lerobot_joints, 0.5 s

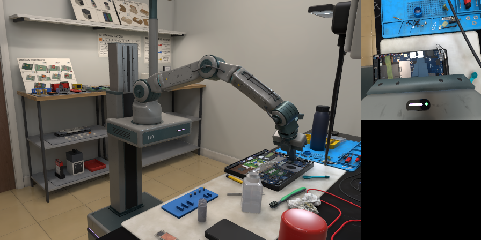R joints -11 65 -10 56 46 64 74, 736 194 29, 0 52 -86, 100 1 1, 0. Torso joints 439. Base. Camera 1150 -848 409, -69 69 -23, 70 71 2
{"j1.pos": -11.4, "j2.pos": 65.3, "j3.pos": -10.5, "j4.pos": 55.6, "j5.pos": 46.1, "j6.pos": 63.9, "j7.pos": 73.9, "grip.pos": 0, "t1.pos": 438.6, "forward.pos": 0.0, "left.pos": 0.0, "turn_left.pos": 0.0}

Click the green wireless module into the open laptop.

{"j1.pos": -10.9, "j2.pos": 65.0, "j3.pos": -10.5, "j4.pos": 55.6, "j5.pos": 45.9, "j6.pos": 64.3, "j7.pos": 73.7, "grip.pos": 0, "t1.pos": 438.5, "forward.pos": 0.0, "left.pos": 0.0, "turn_left.pos": 0.0}
